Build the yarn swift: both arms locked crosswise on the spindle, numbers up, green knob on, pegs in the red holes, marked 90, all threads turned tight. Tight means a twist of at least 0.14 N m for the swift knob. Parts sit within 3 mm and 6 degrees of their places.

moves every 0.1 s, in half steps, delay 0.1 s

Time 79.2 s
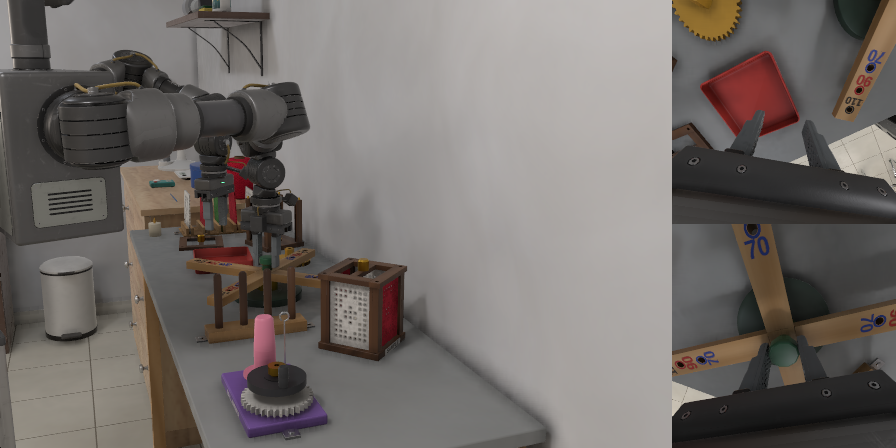C513 R458616643500600499590500457034e471525588 L421605690500600500458500409051e368510706

hold
hold
hold
hold
R498500499500476500500
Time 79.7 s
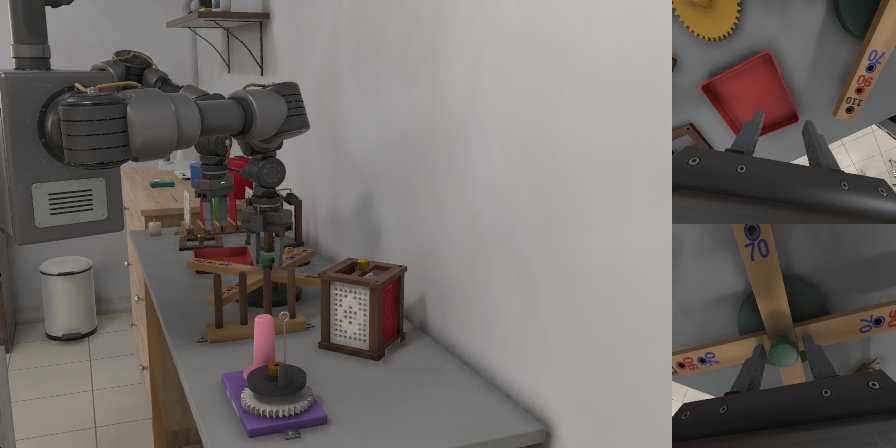C513 R458616643500600500590500457048e471525588 L421605690500600500458500409051e368509706

R498500499500434500500e495476504
R500498500500400500500
R500498500500384500500
R500498500500382500500
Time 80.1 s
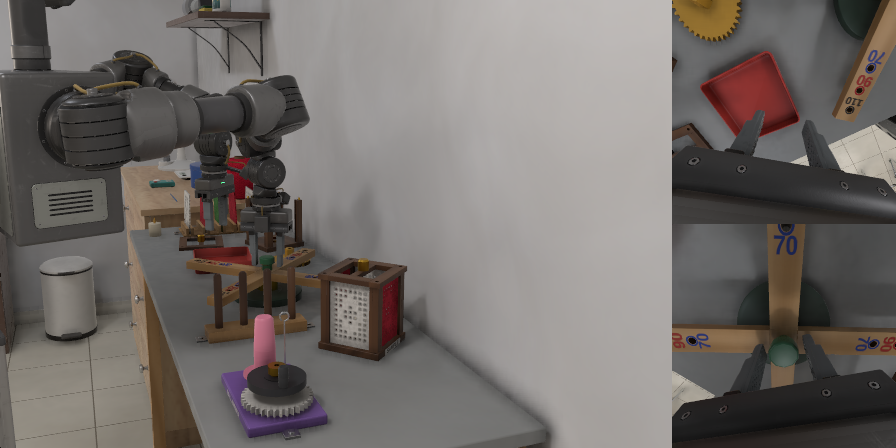C513 R458616643500600499600500491048e470521589 L421605690500600500458500409051e368510706

R498500499500382500500
R501500498500384500500e489470505
R500500500500382500500e493480503
R500500500500382500500e497492500
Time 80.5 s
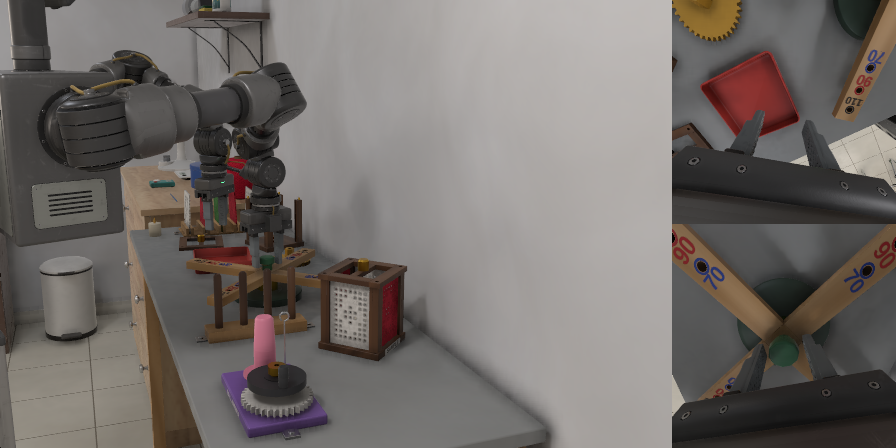C513 R458616643500600500576500565048e468516590 L421605690500600500458500409051e368510706

R498500499499382502500
R500500500499384502500e501498498
R500498500500384500500e505502496
R500500500502382501500
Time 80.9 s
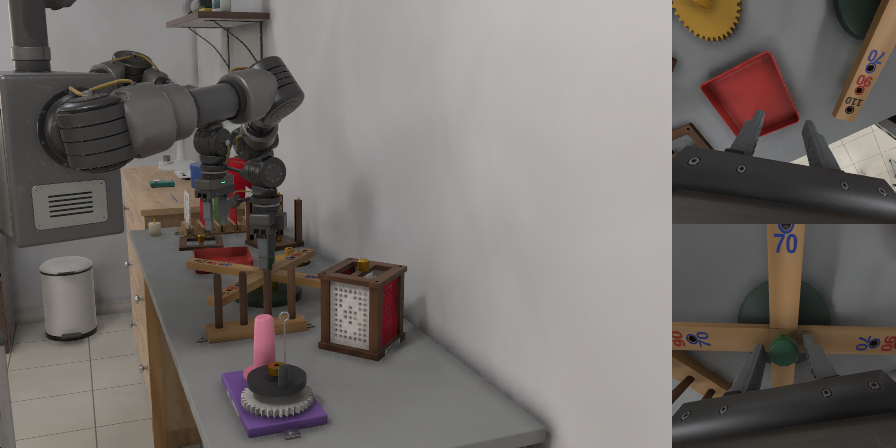C513 R458616643500600499508501600048e467514590 L421605690500600500458500409051e368510706

R501500498500382500500e501496498
R500498500500384500500e500500500
R500500500500382500500e504508498
R500500500500382500500
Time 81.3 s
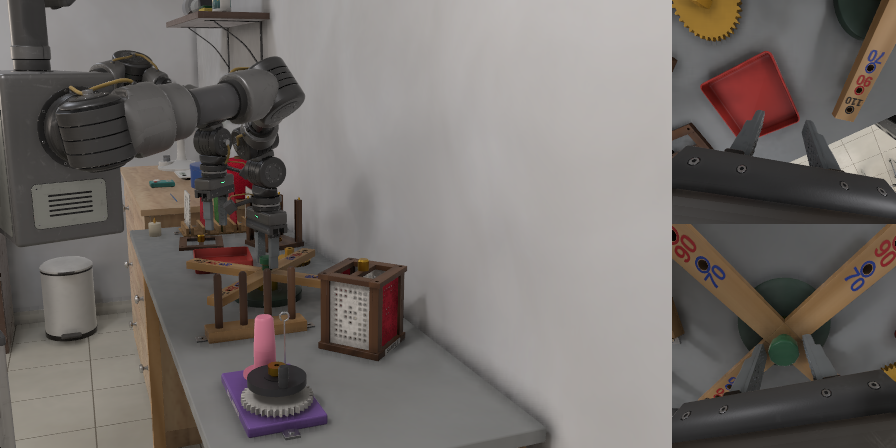C513 R458616643500600500428500570048e467515590 L421605690500600500458500409051e368510706

R500500500500382500500e500500500
R500498500500384500500e499502502
R500500500499382502500e500502500
R501500498500384500500e500498500
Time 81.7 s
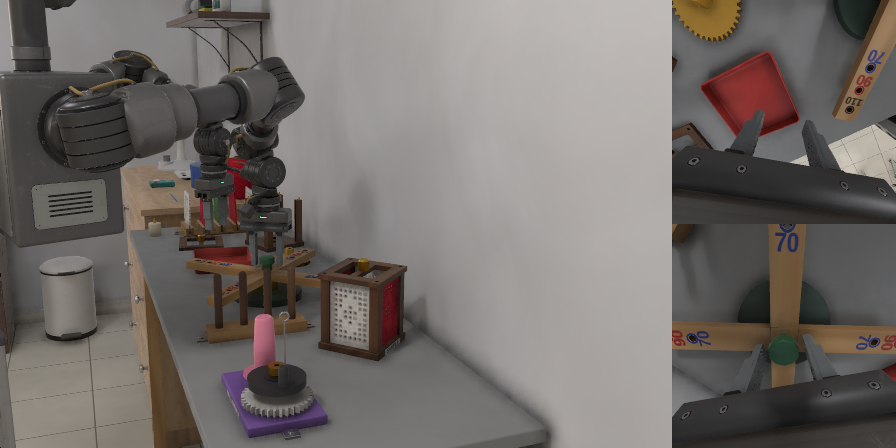C513 R458616643500600500400500508048e467515590 L421605690500600500458500409051e368510706

R500500500500382500500e501498498
R500500500500382500500e500500500
R500500500499382502500e500502500
R500498500499406502500
